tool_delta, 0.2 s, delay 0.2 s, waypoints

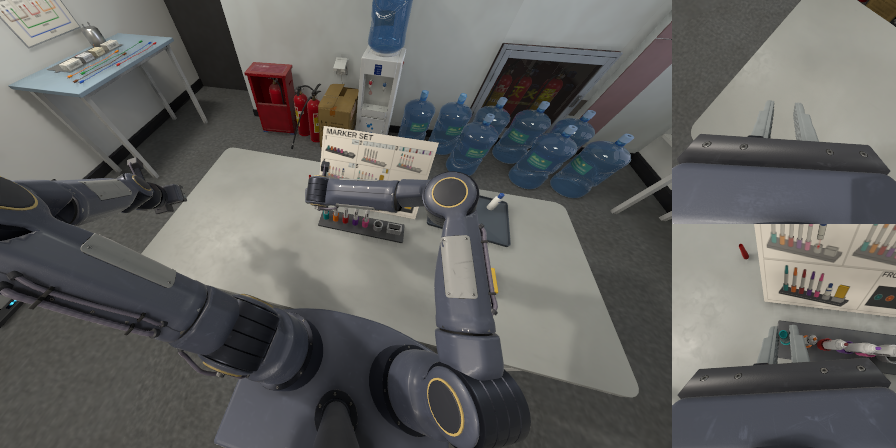R -38 631 534, 2 82 57, 100 0 -3, 14. L -509 554 466, -19 79 58, 95 0 32, 26. Base. Head 14 56. Camera 760, 0 83 56, 100 0 0

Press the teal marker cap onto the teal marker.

R496500506500500501486 L500500499500501500500 B500500500 E499500
